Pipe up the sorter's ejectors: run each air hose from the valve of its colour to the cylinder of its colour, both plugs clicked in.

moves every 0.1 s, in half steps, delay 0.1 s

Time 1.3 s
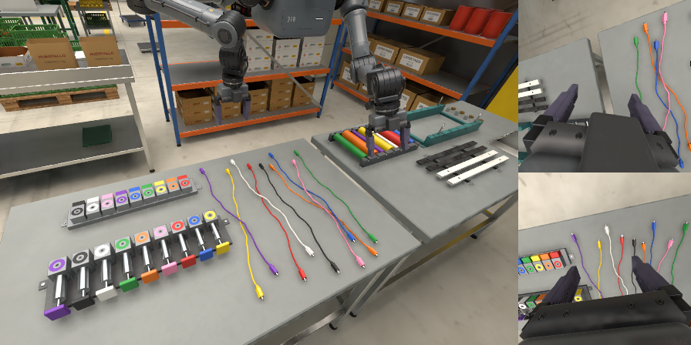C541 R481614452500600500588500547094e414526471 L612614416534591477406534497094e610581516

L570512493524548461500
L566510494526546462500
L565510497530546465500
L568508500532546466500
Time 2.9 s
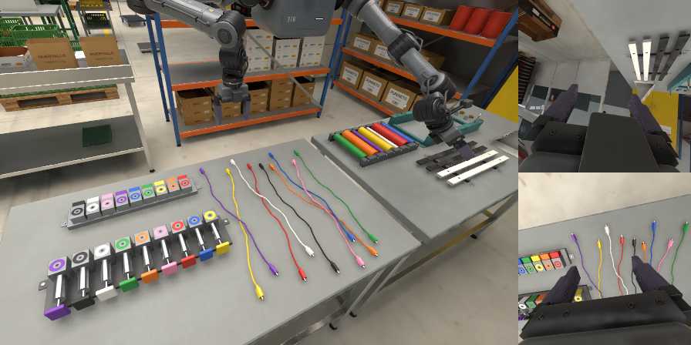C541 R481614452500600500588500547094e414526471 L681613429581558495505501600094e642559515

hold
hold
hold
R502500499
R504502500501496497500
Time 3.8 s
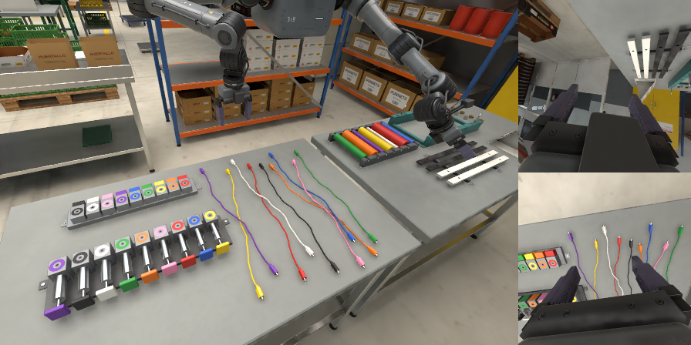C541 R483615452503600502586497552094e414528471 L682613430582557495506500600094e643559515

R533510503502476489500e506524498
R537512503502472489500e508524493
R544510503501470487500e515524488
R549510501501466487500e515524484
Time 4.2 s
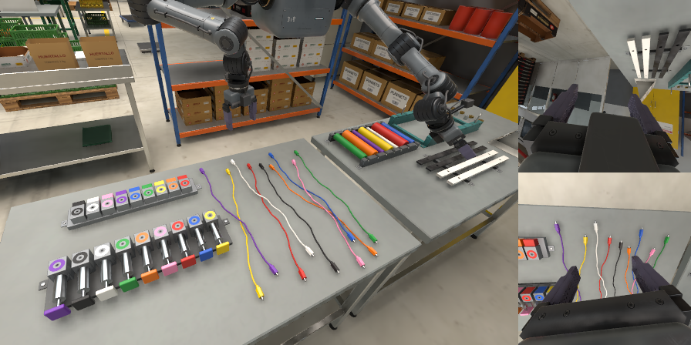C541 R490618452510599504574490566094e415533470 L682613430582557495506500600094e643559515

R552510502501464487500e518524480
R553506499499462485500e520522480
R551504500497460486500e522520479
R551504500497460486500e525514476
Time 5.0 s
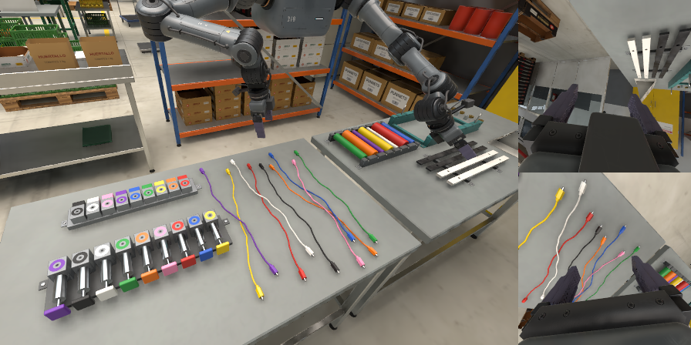C541 R511620452524596512526482595094e425541460 L682613429582557495506500600094e643559515

R530498495495472493500e520498480
R522500496494476496500e517498483
R516500498495480498500e514498486
R512500498497486497500e509494490
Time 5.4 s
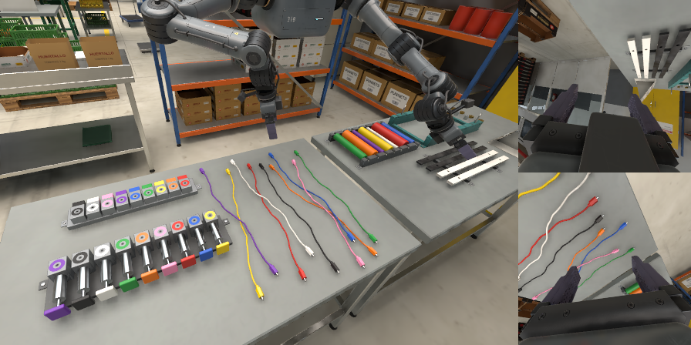C541 R519620452526596514499486599094e430540455 L682613430582557495506500600094e643559515

R508500499499492498500
R502498499
hold
hold
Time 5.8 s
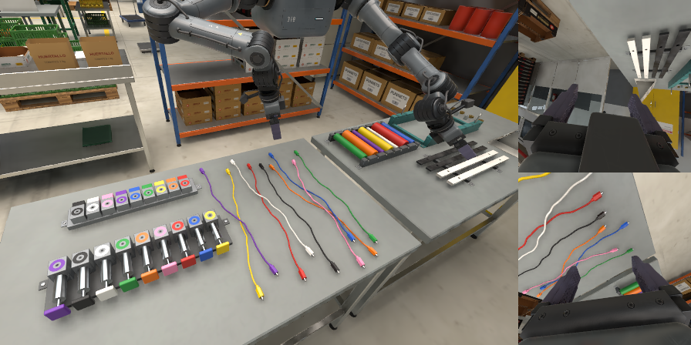C541 R521620451526595515491487599094e432540453 L682613430582557495506500600094e643559515

hold
R518498497498486494460 L500500500500500500460
R538494494495470491460 L500498500500500500460
R559492491493452488460 L502496499500500500460
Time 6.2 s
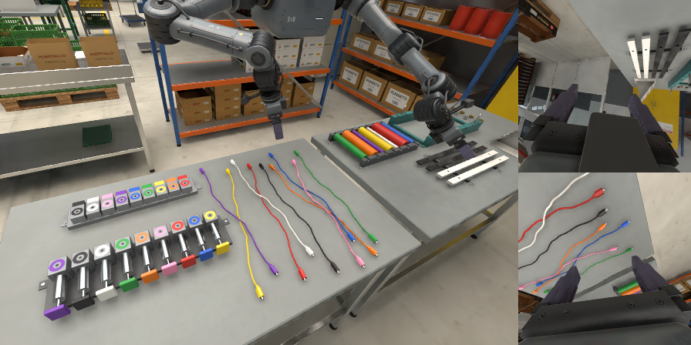C541 R523620451527595516483489598094e433540453 L682613430582557495506500600094e643559515

R569490489492440484500 L502496499500500500460
R567488490490434485500 L499496498500500500460
R560488490487434488460 L499496498500500500467
R555490492488434490464e565486463 L500496500
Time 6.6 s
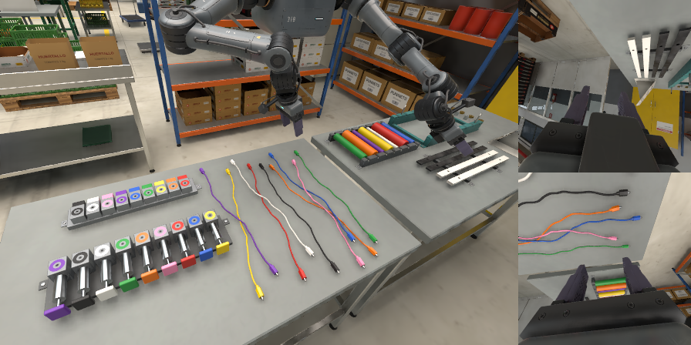C541 R538617449529593522440499580057e444544446 L682612429582557495506500600048e643559515

R550490492488432490500e565456458 L500496500
R541488491488432492500e565450463 L500496500
R535490491487432494500e567454468 L500494500
R533492492487432494500e571456473 L500494500
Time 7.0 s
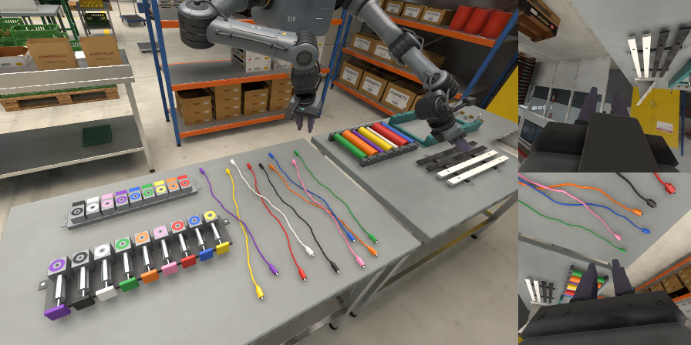C541 R548615447522594527408510539028e460538437 L682611429582557495506500600028e643558515

R529492493488432496500e571448478 L500496500
R525492493489432498500e576442480 L500494500
R521492492490432502500e579448487 L500496500
R517490494493432503500e579446494 L500494500
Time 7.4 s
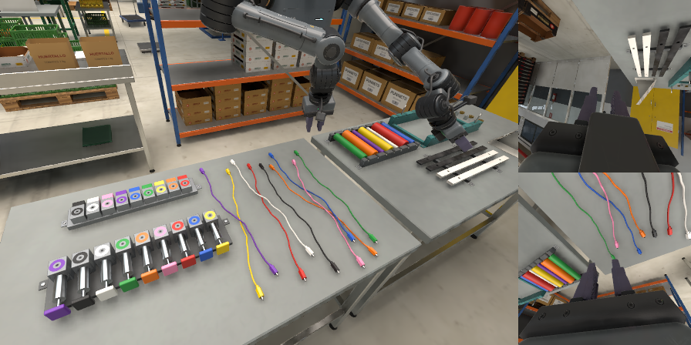C541 R554613445509596527402514486028e476526432 L682610429582557495506500600028e643559516

R514492492493432503500e580442502 L500494500
R512494491493432505500e582452508 L500494500
R512492493494432507500e584450513 L500494500
R512490491495430508500e586452519 L500492500
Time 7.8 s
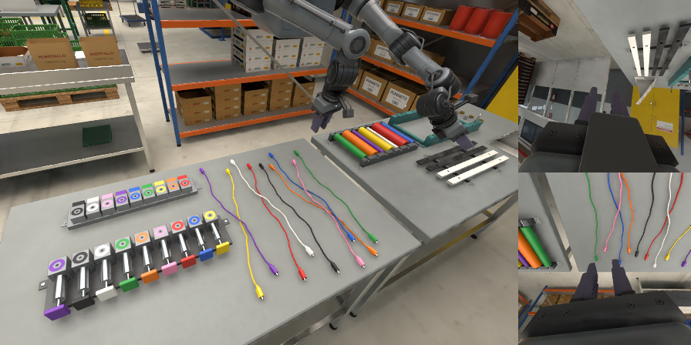C541 R557612444492597523422509438028e493515432 L682609429582557495506500600028e644558516

R508490488495430510500e581462523 L500494500
R509490490497432514500 L501494502
R509490490497436516500 L500492500
R509490490499446513500 L500492500
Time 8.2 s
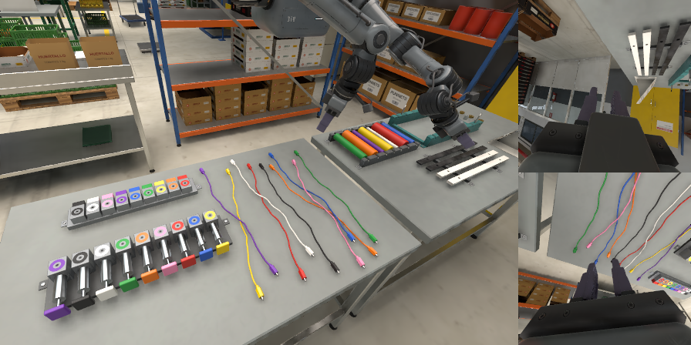C541 R560609441474596511465501407028e512505437 L682607429582557495506500600028e644558516

R505492492500460511500e549478527 L500494500
R500496496500478506500e530484518
L500500500
R501500502
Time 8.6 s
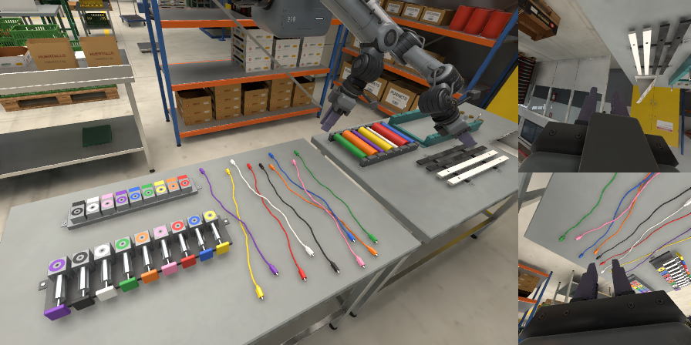C541 R561608440466594503489499401028e523501443 L682606429582557495506500600028e644558516

hold
hold
hold
B500500498
B502499490
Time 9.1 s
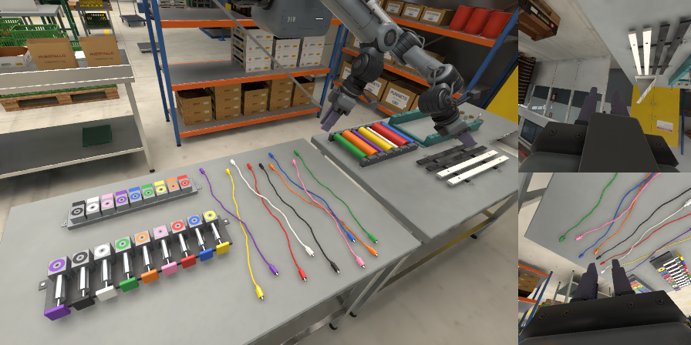C541 R561608440466594503489499401028e523501443 L682606429582557495506500600028e644558516

B503498480
B505496469
B506495460
B508494451
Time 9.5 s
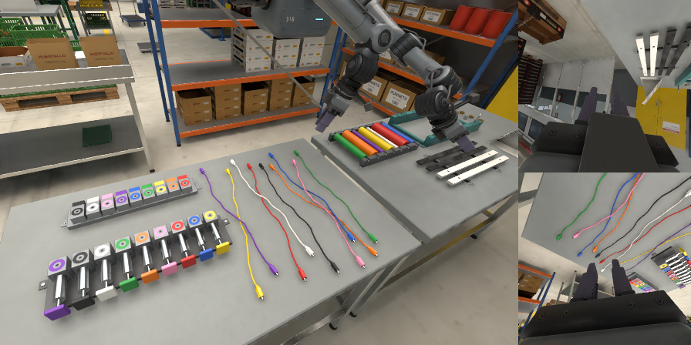C541 R554608437466594505483500401028e516501442 L674606420582557491512500599028e641558508

B509493443
B510492436
B510492431
B511492427
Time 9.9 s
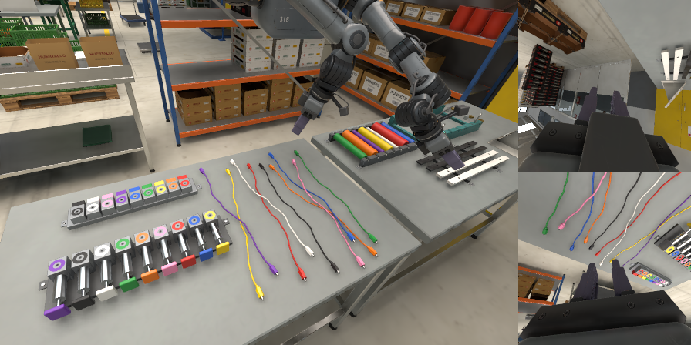C541 R532608431468594511466499406028e496501442 L648606393579557477529500596028e631558485

B512491425
B512490424
B512490423
B511491425
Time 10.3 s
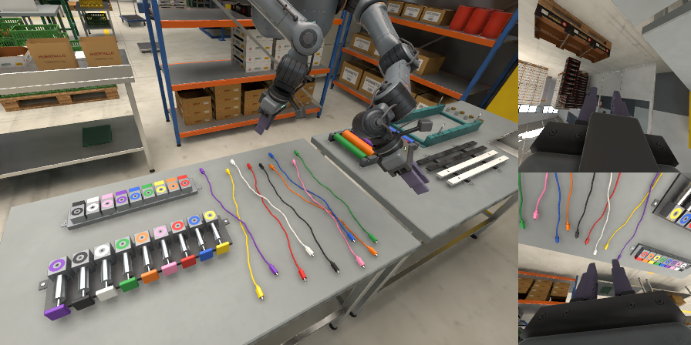C541 R502608428471594518445499416028e470501448 L606606364571557459550500587028e611558459

B510492428
B510492433
L501500502501500502500 B510492439
L500500500 B509493447
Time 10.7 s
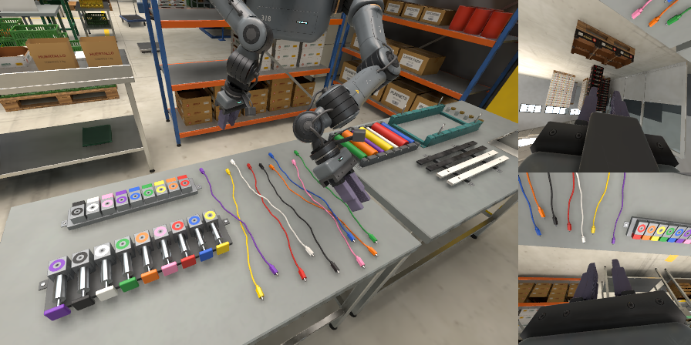C541 R474608433476594524428500431028e446501459 L560606347560557444568500573028e586558438

B507495455
B505496463
B502498473
R500500500 B501500484
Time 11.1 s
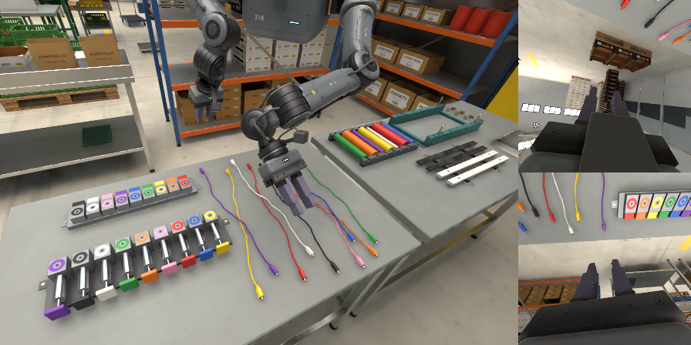C541 R456608439480594527419500442028e432501469 L529606342551558436578500563028e568558428

B500501494
hold
hold
hold
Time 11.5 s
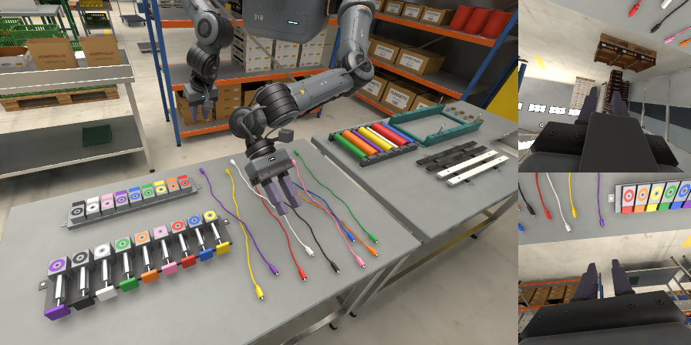C541 R453608441481594528417500444028e431501472 L524606342549558435580500560028e565558427

hold
hold
hold
R500506500e500506500 L500506500e500506500
R500516500e500516500 L500516500e500516500
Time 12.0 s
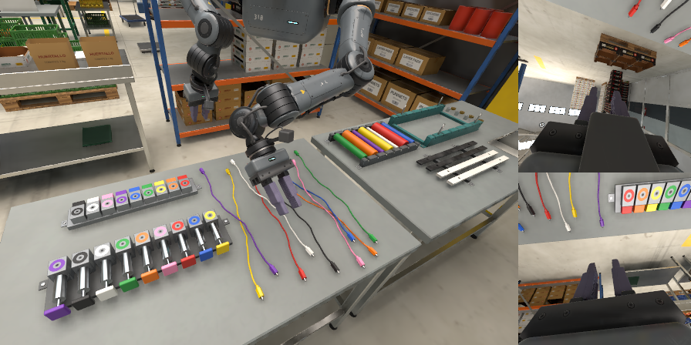C541 R453608441481594528417499444028e431501472 L523606342549558435580500560028e565558427

R500528500e500528500 L500528500e500530500
R500538500e500538500 L500538500e500538500
R500546500e500544500 L500548500e498540501
R500552500e501548497 L500552500e498540501
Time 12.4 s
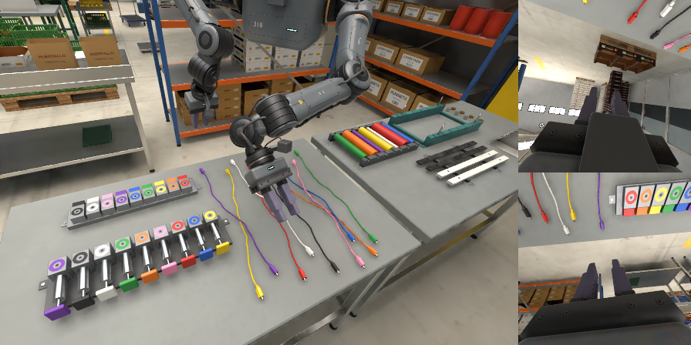C541 R453615441481594528417500444028e431507472 L524614342549558435580500560028e565564427

R500546500e499544498 L500544500e500540500
R500540500e500540500 L500538500e500540500
R500538500e498538501 L500538500e500540500
R500536500e498538501 L500538500e500540500
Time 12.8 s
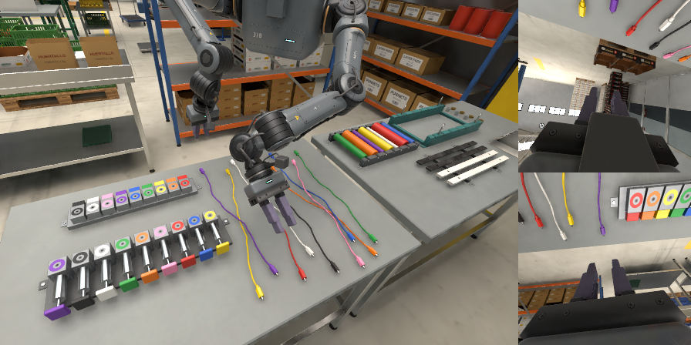C541 R453625441481594528417500444028e431517471 L523623342549558435580500560028e565573427

R500538500e500538500 L500538500e500540500
R500540500e500540500 L500540500e500540500
R500540500e500540500 L500540500e500540500
R500540500e500538500 L500540500e500540500
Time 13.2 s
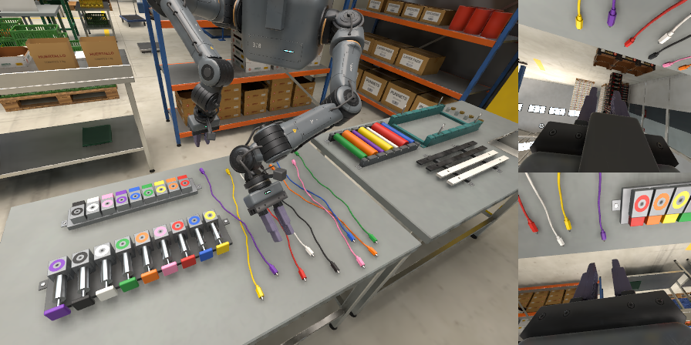C541 R453635441481594528417500444028e431526471 L523633342549558435580500560028e565582427

R500538500e500538500 L500538500e500540500
R500538500e498540501 L500538500e500540500
R498538501e498540501 L500538500e500540500
R500542500e500540500 L500540500e500540500
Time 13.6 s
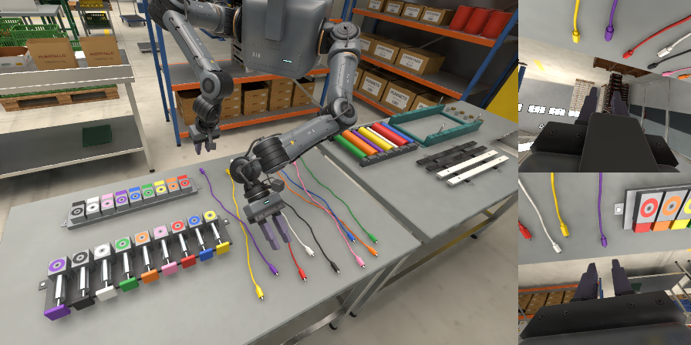C541 R453642441481594528417500444028e431535471 L523641342549558435580500560028e565591427

R500540500e502540499 L500540500e500540500
R500534500e500536500 L500534500e502540499
R500524500e499528503 L500524500e502536499
R500512500 L500512500e502522499
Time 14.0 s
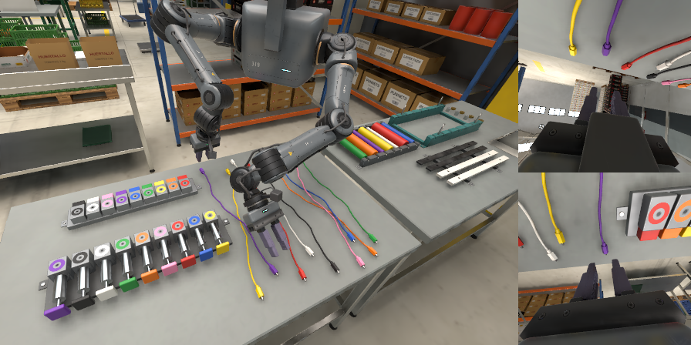C541 R453652441481594528417500444028e431544471 L523650342549558435580500560028e565600427

hold
hold
hold
hold
R500502500
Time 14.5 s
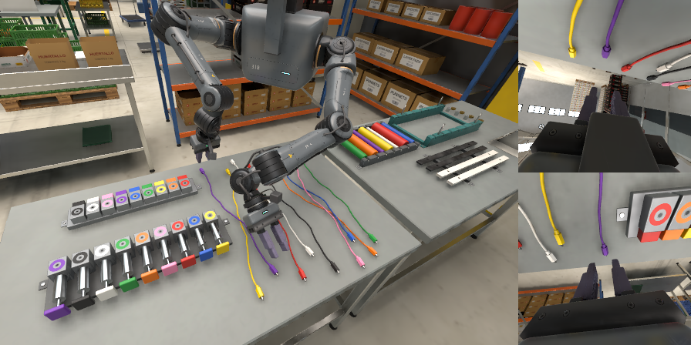C541 R453652441481594528417500444028e431546472 L523651342549558435580500560028e565603427

R500508500 L498508501
R498516501 L496516500
R496526501 L494526500
R494532500 L492532501
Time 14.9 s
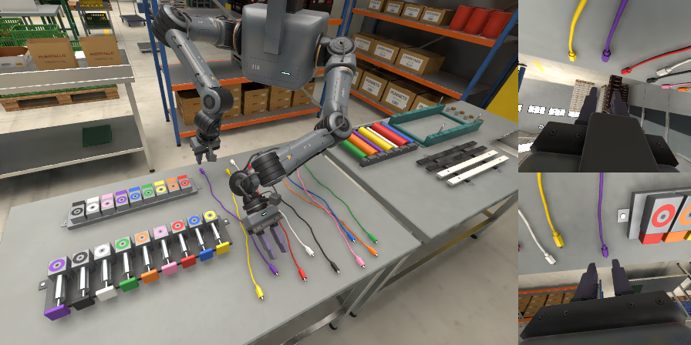C541 R453654441481594528417500444028e431547471 L523653342549558435580500560028e564603427

R494526502 L494526500
R498514501 L496514500
R499506498 L497506499500502500500
hold
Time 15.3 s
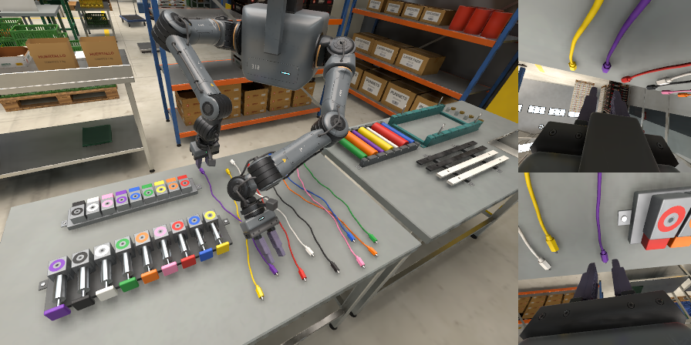C541 R452659441481594528417500444028e431550471 L521658342549558435580500560028e562603427

hold
hold
hold
R494526513502502499500 L499526496
R489548521502504499500 L499550492498502501500
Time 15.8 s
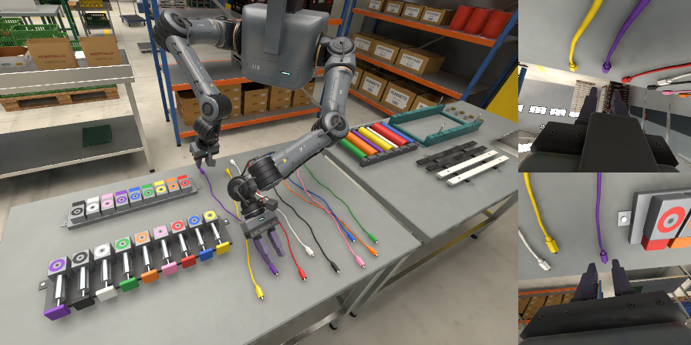C541 R452660441481594528417500444028e431551471 L522658342549558435580500560028e562603427

R489546517 L498546494
R496532506 L499532498500502500500
R502522499 L499522498
R502518499 L500518500
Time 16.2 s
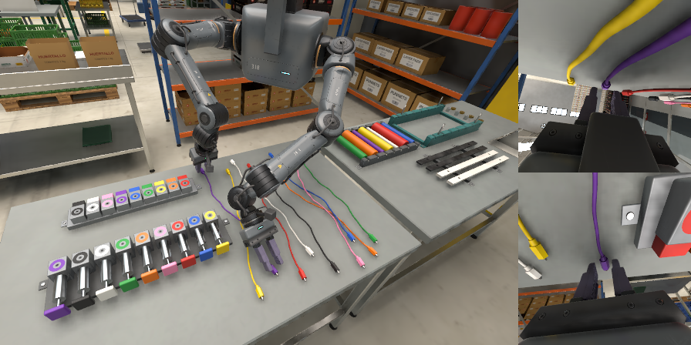C541 R450669445481594529416500446028e429557470 L521667341548557434581500559028e558603428

R500514500 L501514502
R500512500 L499512503
L500508500
R500506500
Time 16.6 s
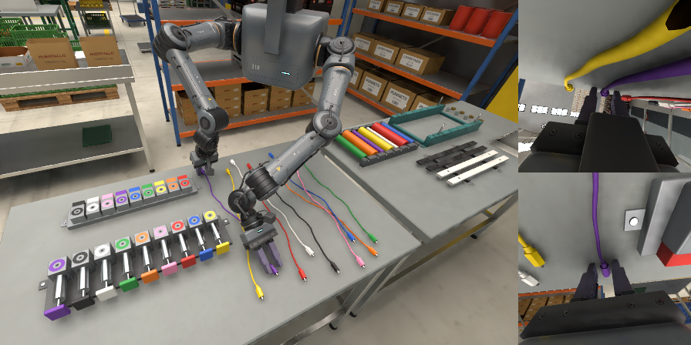C541 R450672444481594529416500446028e430559470 L521670341548557434581500559028e557604429

hold
hold
R500504500 L500506500
R500504500499500498472 L500504500500500500472
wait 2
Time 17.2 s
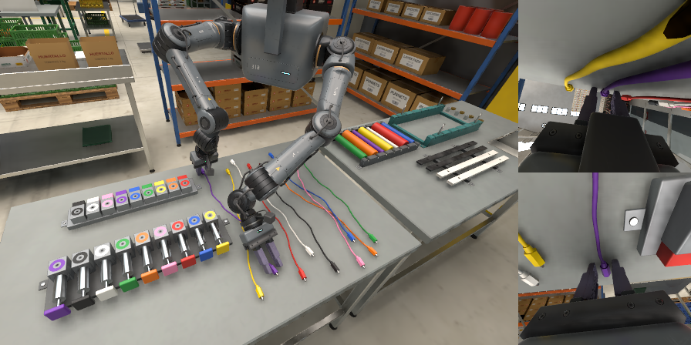C541 R450672444482594529416500446028e430559470 L521670340549556433581500559028e557604429

hold
hold
hold
hold
hold
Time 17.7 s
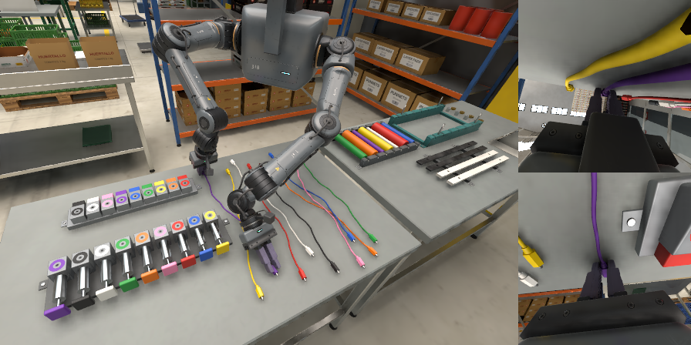C541 R450672444482594529416500446014e429559470 L521670340549557433581500559014e556604429

R506480500 L500478500501500504500
R512458491496498495500 L501452497501496508500
R531448456485498489500 L500436487496484523500
R551450425475498479500 L495438481494474541500
